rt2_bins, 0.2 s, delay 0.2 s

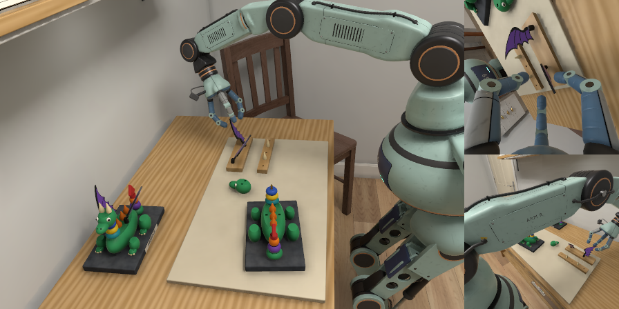R 514 -138 112, -48 33 -81, 29 -81 -51, 48, tips 0 -32 147, 28 16 146, -27 16 146. Base. Camera 243 934 684, 22 -81 -54, -98 -20 -8

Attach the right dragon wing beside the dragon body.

0 121 132 117 128 128 127 169 128 128 128 128 128 128 128 128 128 128 128 128
